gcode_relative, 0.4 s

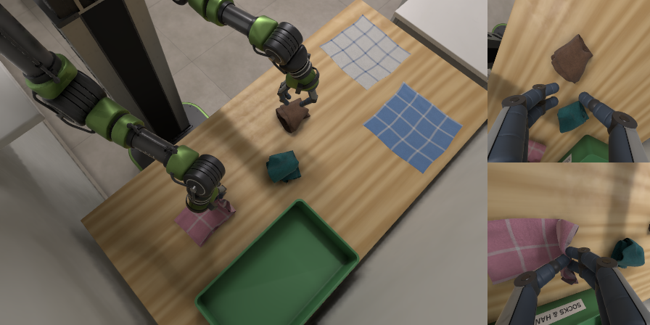R 472 -85 869, -3 35 -94, -9 93 35, 0, tips 0 -7 144, 12 4 146, -12 4 147. L 428 284 943, 0 0 -100, 88 48 0, 30, tips 0 24 146, 12 -23 147, -12 -23 146. Base. Camera 675 -167 1750, -24 23 -94, 68 74 1

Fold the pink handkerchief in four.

T1 G91 G1 X1.9 Y-26.3 Z-1.3 A4.8 B0.4 C-0.5 S0.0
T2 G91 G1 X0.0 Y0.0 Z0.0 A0.0 B0.0 C0.0 S29.7
